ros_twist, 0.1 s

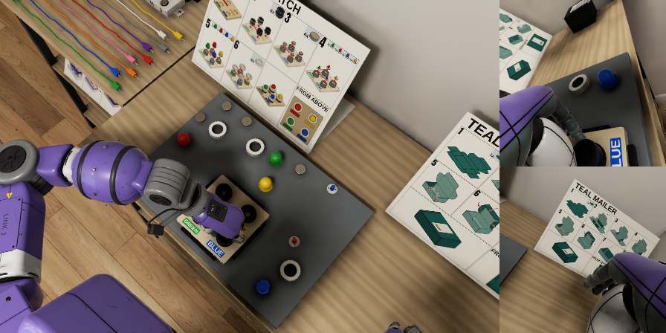R 500 -180 269, 0 0 -100, 100 0 0, 96, tips 15 -12 123, 21 106 124, 4 106 125, -13 107 122. L 471 159 56, 0 0 -100, -56 83 0, 21, tips 15 -22 124, 15 -70 125, 7 -45 63, -10 -43 55. Base. Camera 350 -79 987, 26 33 -91, 77 -63 0

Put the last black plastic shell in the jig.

right_twist: {linear: {x: 0.000, y: 0.000, z: 0.000}, angular: {x: 0.00, y: 0.00, z: 0.00}}
right_gripper: {position: 0.096}
right_thumb: {thumb_x: 0.000, thumb_y: 0.000, thumb_z: 0.000}
right_index: {index_x: 0.000, index_y: 0.000, index_z: 0.000}
right_middle: {middle_x: 0.000, middle_y: 0.000, middle_z: 0.000}
right_ring: {ring_x: 0.000, ring_y: 0.000, ring_z: 0.000}
left_twist: {linear: {x: 0.000, y: 0.000, z: 0.000}, angular: {x: 0.00, y: 0.00, z: 0.00}}
left_gripper: {position: 0.023}
left_thumb: {thumb_x: 0.000, thumb_y: 0.016, thumb_z: 0.001}
left_index: {index_x: -0.002, index_y: -0.017, index_z: 0.001}
left_middle: {middle_x: 0.000, middle_y: 0.000, middle_z: 0.000}
left_ring: {ring_x: 0.000, ring_y: 0.000, ring_z: 0.000}
cmd_vel: {linear: {x: 0.000, y: 0.000}, angular: {z: 0.00}}
